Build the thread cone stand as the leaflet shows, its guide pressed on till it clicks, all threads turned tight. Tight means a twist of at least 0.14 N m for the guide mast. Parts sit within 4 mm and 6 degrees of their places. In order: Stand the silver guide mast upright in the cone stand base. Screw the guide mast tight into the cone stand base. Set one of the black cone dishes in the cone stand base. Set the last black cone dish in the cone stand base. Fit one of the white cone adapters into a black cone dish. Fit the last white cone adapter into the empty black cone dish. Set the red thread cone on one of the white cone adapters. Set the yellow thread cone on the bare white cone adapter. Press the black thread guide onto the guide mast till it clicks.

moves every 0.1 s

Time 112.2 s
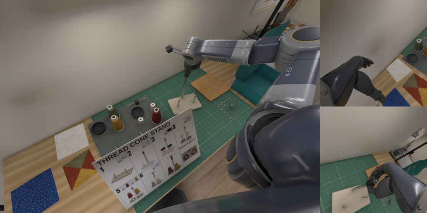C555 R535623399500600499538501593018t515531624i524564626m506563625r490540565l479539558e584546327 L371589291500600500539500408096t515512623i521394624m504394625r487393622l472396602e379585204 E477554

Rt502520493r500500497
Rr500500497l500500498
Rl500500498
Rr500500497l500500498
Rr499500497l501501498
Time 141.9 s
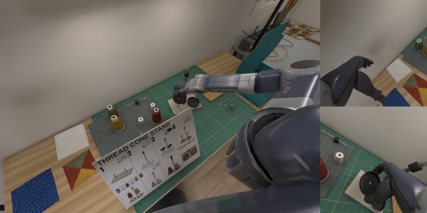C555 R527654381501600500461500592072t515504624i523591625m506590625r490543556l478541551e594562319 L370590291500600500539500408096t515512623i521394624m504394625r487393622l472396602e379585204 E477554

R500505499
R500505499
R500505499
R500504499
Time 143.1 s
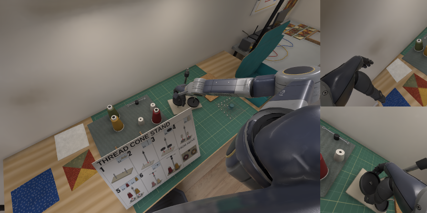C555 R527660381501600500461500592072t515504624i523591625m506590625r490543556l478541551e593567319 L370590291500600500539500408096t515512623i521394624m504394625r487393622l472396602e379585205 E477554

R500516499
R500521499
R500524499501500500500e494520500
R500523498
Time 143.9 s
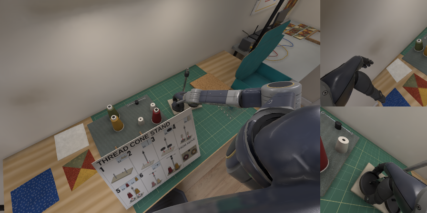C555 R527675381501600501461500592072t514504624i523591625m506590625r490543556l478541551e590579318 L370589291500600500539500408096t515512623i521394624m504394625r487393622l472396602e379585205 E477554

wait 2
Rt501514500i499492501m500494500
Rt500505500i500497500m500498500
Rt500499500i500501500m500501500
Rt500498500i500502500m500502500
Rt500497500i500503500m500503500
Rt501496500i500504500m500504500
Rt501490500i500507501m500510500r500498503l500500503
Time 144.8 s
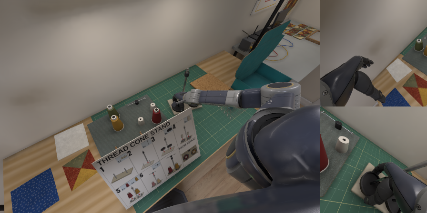C555 R527675381501600501461500592079t514499624i523594625m506593625r490543556l478541551e590580318 L370589291500600500539500408096t515512623i521394624m504394625r487393622l472396602e379585205 E477554

Rt501492500r500499503l500499503
Ri500505500r500498507l501498506
Rr500500504l500499504
Rr500500504l500500503
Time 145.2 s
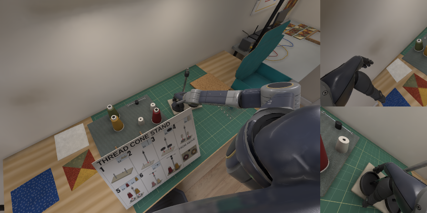C555 R527675381501600501461500592095t515491624i523602626m506602625r490541562l479540556e590580318 L370589291500600500539500408096t515512623i521394624m504394625r487393622l472396602e379585205 E477554

Rr500500502l500500502
R500497499r500500502
R500493499
R499488499500499500500t500504500i500497500m500496500r500499502l501499502
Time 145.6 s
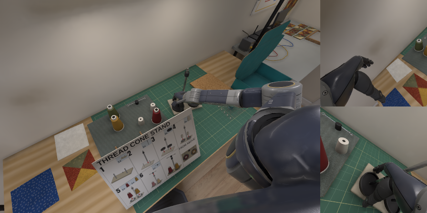C555 R527673381501600501461500592095t515492624i523602626m506602625r490541565l478539558e590579318 L371589291500600500539500408096t515512623i521394624m504394625r487393622l472396602e379585205 E477554

R495481499500497500500t500512500i500489500m500488500
R489474498500495500500t500512500i500489500m500488500
R482469498500492500500t500511500i500490500m500488500e494466515
R477466498500489500500t500512500i500490500m500488500
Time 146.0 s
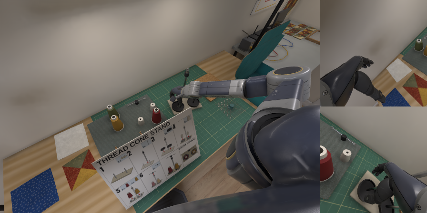C555 R520661380501600501452499588068t515505624i523589626m506588625r490540566l479539560e589569322 L370589291500600500539500408096t515512623i521394624m504394625r487393622l472396602e379585205 E477554

R475466497500486500500t500513500i500490500m500488500
R475469497499485500500i500490500m500494500e481459516 Le500501501
R478474497499487500500t500503500i500496500m500495500e484468511
R481478497500488501500t500502500i500495500e487478508 Le499497499
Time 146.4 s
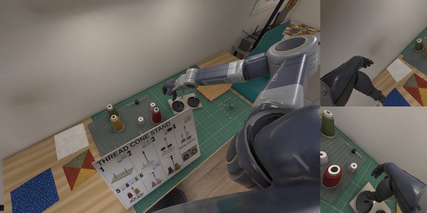C555 R511650380501600501436500577048t515516624i523579626m506579625r490540566l479539560e583552328 L371589291500600500539500408096t515512623i521394624m504394625r487393622l472396602e379585205 E477554

R483483498500490501500t500502500i500498500m500497500l500501499e491489505
R484486498500491501500t500502500i500497500e497501502
R483489497500491500500t500505499i500496499m500497499r500500499e498509502
R481491497500490500500t500501500i500499500m501500500r499500500
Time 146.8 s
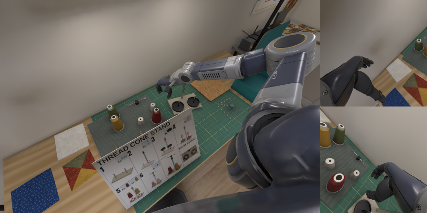C555 R502644379501600501424500565041t515519624i523575625m506575625r490540566l479539559e581551329 L371590291500600500539500408096t515512623i521394624m504394625r487393622l472396602e379585204 E477554

R477496497499488500500t500499500m500501500r499500500l500500501
R474503498500487500500r500500501
R474514497500487500500t500499500i500501500
R477523497500487500500
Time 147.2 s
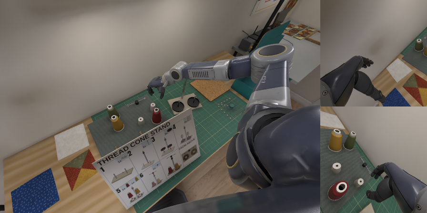C555 R491647378501600500413501549044t515517624i523576626m506577625r490540567l479539560e576559332 L371590291500600500539500408096t515512623i521394624m504394625r487393622l472396602e379585204 E477554

R484527498500488501500
R490527498500491501500
R495521498500494500500e491520500
R497513499501496500500
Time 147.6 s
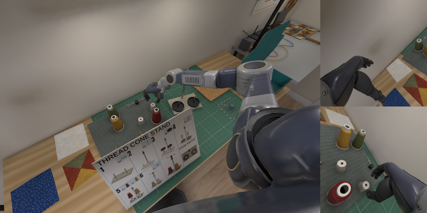C555 R487657377500600500408500538044t515518624i523577626m506577625r490540567l479539560e571572332 L371589291500600500539500408096t515512623i521394624m504394625r487393622l472396602e379584204 E477554

R499506499
hold
R501499499500500500500
R501499499
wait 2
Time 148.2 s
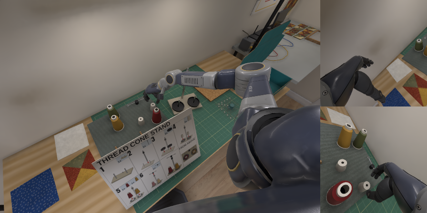C555 R486658378500600500407500537044t515518624i523577626m506577625r490540567l479539560e571574332 L371589291500600500539500408096t515512623i521394624m504394625r487393622l472396602e379585204 E477554

R501503499
R501507499
R500513499
R500517499
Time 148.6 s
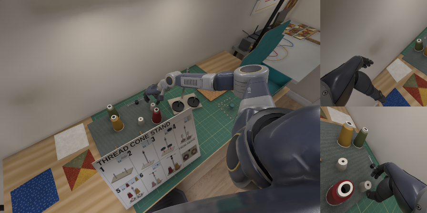C555 R486662378500600500407500537044t515518624i523577626m506577625r490540567l479539560e570577332 L371589291500600500539500408096t515512623i521394624m504394625r487393622l472396602e379585204 E477554

R501517499
R501515500t500504500i500495500m500496500
R501511499t500505500i500494500m500495500
R501506499t500505500i500494500
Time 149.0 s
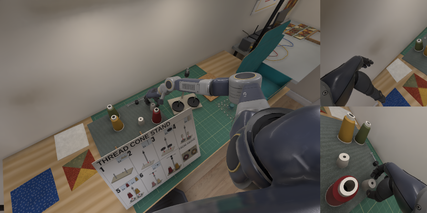C555 R486668378500600500407500537038t515520624i523573626m506574625r490540567l479539560e568582330 L371589291500600500539500408096t515512623i521394624m504394625r487393622l472396602e379585204 E477554

Rt500504500i500494500m500495500
R500500499t500504500i500494500m500495500
Rt500504500i500494500m500495500
Rt500504500i500494500m500495500
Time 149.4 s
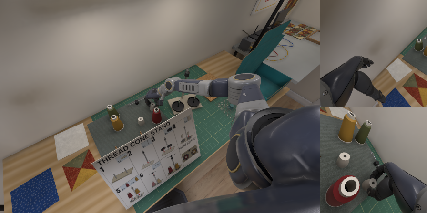C555 R486669378500600500407500537029t515524624i523567626m506569625r490540567l479539560e568583330 L371589291500600500539500408096t515512623i521394624m504394625r487393622l472396602e379585204 E477554

Rt500499500i500499499m500495500
Ri500499499m500495500
Rt500505499i500496499m500499499r500500499
Rt501512498i499493499m500499499r500500498l500500498
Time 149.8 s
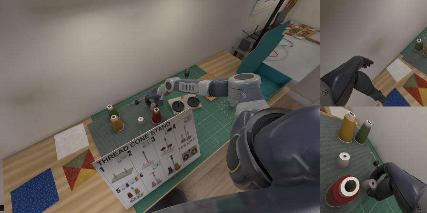C555 R486669378500600500407500537027t515523625i524565625m506564626r490540567l479539560e568583330 L371589291500600500539500408096t515512623i521394624m504394625r487393622l472396602e379585204 E477554

Rt501511498i500495499m500500499r500500497
Rt501510498i499494499m500498499r500500497l501500497
Rt502511498m500497499r500500497
Ri499492498m500496498r500500497l501501497
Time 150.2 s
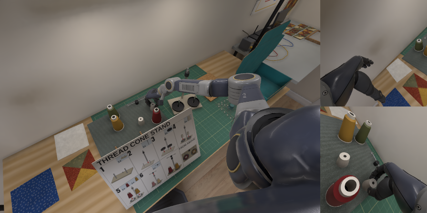C555 R486669378500600500407500537024t515525624i524564626m506565625r490540563l479539557e568583330 L371589291500600500539500408096t515512623i521394624m504394625r487393622l472396602e379585204 E477554

Rt502512498r500500497
Rm500496499r500500497l500500498
Rt502512497i498492498r500500497l500500498
R501498499t502513497l500500498
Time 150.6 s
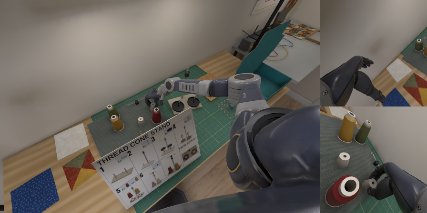C555 R486669378500600500407500537024t515525625i525564626m506565625r490540560l479540554e568583330 L371589291500600500539500408096t515512623i521394624m504394625r487393622l472396602e379585204 E477554

R502495498r500501497l500501498
R505489496500501500500i498491497l500501498e506489502
R509482491500502501500e512481502
R517477487500503501500t502513497m500496498r500501499
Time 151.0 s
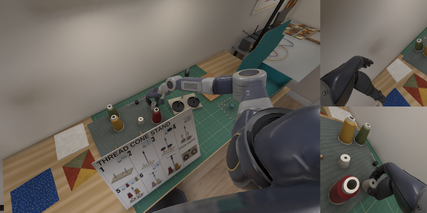C555 R488665376500600500408500539024t515526625i524564626m506565625r490541557l478541552e572578331 L371589291500600500539500408096t515512623i521394624m504394625r487393622l472396602e379584204 E477554

R525473483500505500500t502514496i499490497m500495498l500501499
R532472483500507500500t503515496r499501499
R538473486500508500500r499501499e530465487
R542476490499509500500i498490497r499502499
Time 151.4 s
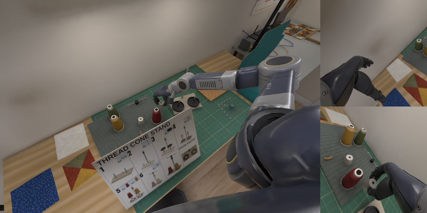C555 R501653370500600501412499548023t515526624i525564626m506564625r490542556l478542551e585562327 L371589291500600500539500408096t515512623i521394624m504394625r487393622l472396602e379585204 E477554

R545478495499510500500
R547480499499511500500e528480475 Le500500501
R548482504500511500500
R547486509500511499500
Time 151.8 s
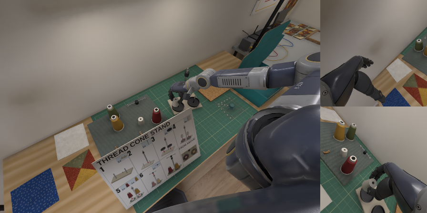C555 R522644370499600500421499561023t515526624i524564626m506564625r489543556l478542551e598554315 L370589291500600500539500408096t515512623i521394624m504394625r487393622l472396602e379585204 E477554

R546489513500510500500
R545494518500510500500e514505481
R543500523500510500500e508511488
R538505528500508500500e503516495
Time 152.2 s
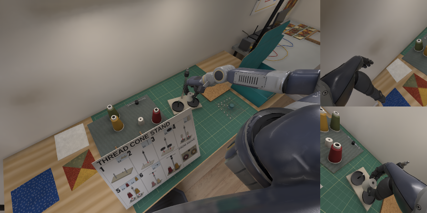C555 R539642376500600500430500572023t515526624i524564626m506564625r489543556l478542551e605556306 L370589291500600500539500408096t515512623i521394624m504394625r487393622l472396602e379585204 E477554

R532510529500507500500
R523510526500505499500
R514508518500503499500
R507505509500502500500
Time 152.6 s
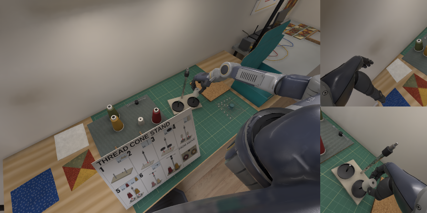C555 R552646389500600500437500578023t515526624i524564626m506564625r489543556l478542551e603564307 L370589291500600500539500408096t515512623i521394624m504394625r487393622l472396602e379585204 E477554

hold
R500499499
R500499499501500499500
hold
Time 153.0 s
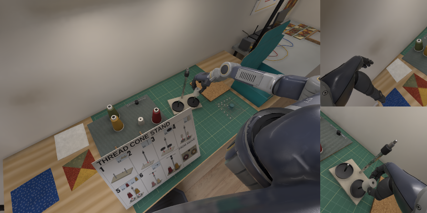C555 R552647390500600500438500579023t515526624i524564626m506564625r489543556l478542551e603564308 L370589291500600500539500408096t515512623i521394624m504394625r487393622l472396602e379585204 E477554

hold
hold
R500500499500500501500
R500501500
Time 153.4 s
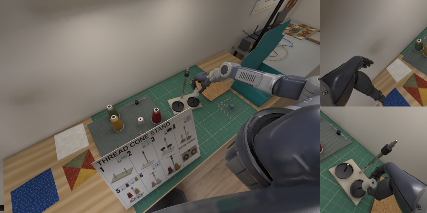C555 R552647390500600500438500579023t515526624i524564626m506564625r489543556l478542551e603565307 L370589291500600500539500408096t515512623i521394624m504394625r487393622l472396602e379585204 E477554

R500502500500500501500i498489496m500496499
R500504499
R500505498
R500505499
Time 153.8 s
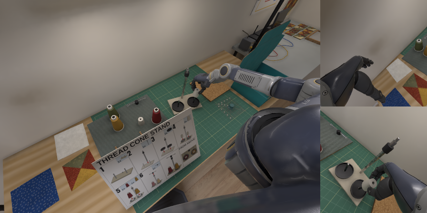C555 R552649390499600500438499579023t515526624i524564625m506564625r489543556l478542551e603567307 L370589291500600500539500408096t515512623i521394624m504394625r487393622l472396602e379585204 E477554

R501505499
R500504499
R500504499
R500504499
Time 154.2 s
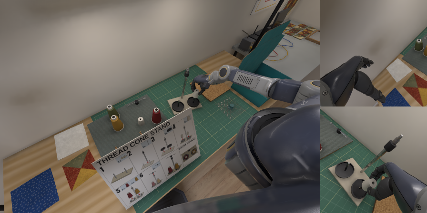C555 R552651390499600500438499579023t515526624i524564625m506564625r489543556l478542551e602569307 L370589291500600500539500408096t515512623i521394624m504394625r487393622l472396602e379585204 E477554

hold
hold
hold
R500503499
R500508498
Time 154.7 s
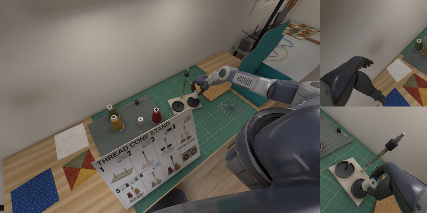C555 R552653390499600500438499579023t515526624i524564625m506564625r489543556l478542551e602570308 L370589291500600500539500408096t515512623i521394624m504394625r487393622l472396602e379585204 E477554

R500515498e496508503
R501521499
R500523499
R500522499501500500500
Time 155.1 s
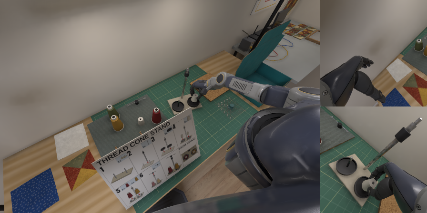C555 R552662390499600500438499578023t515526624i524564625m506564625r489543556l478542551e600575308 L370589291500600500539500408096t515512623i521394624m504394625r487393622l472396602e379585204 E477554

R500517499
R500513498
R501508499
R500504499
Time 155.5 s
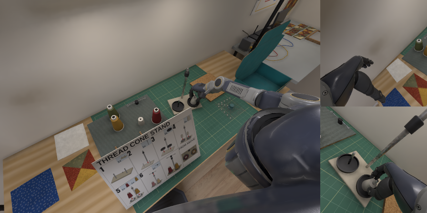C555 R552668390499600501438499579023t515526624i524564625m506564625r489543556l478542551e599581307 L370589291500600500539500408096t515512623i521394624m504394625r487393622l472396602e379585204 E477554

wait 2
Rt502511497i498491497m500498499
Rt501504499i499497499m500499499
Rt500499500i500501500m500501500
Rt500498500i500502500m500502500
Rt500497500i500503500m500504500
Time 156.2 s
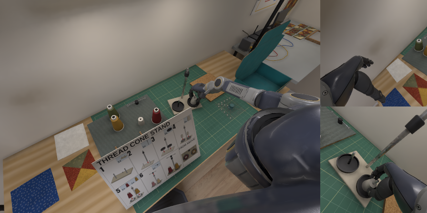C555 R552668390499600501438499579027t515524624i524566625m506566625r489543556l478542551e598581308 L370589291500600500539500408096t515512623i521394624m504394625r487393622l472396602e379585204 E477554

Rt500496500i500504500m500505500
Rt500492500i500510500m500510500r500498504l501498503
Rt500495500l500499503
Rr500498507l500499504
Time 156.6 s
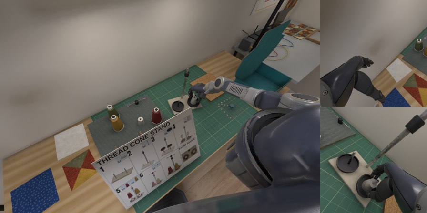C555 R552668390499600501438499579042t515517624i524574625m506575625r490542558l478541553e598581307 L370589291500600500539500408096t515512623i521394624m504394625r487393622l472396602e379585204 E477554

Rr500500504l500499502
Rr500500503l501497504
Rr500500502l501498503
R501497499r500500502l501499503
